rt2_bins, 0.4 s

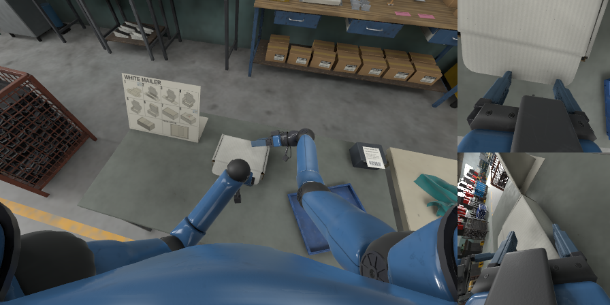R 621 -139 96, 19 86 -46, 61 -48 -63, 76. L 424 -49 90, 26 -7 -96, -28 -96 0, 88. Base. Head 0 58. Camera 99 0 841, 53 0 -85, 0 -100 0

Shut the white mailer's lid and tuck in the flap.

0 126 128 111 128 128 128 50 132 126 88 129 132 127 15 128 128 128 128 128
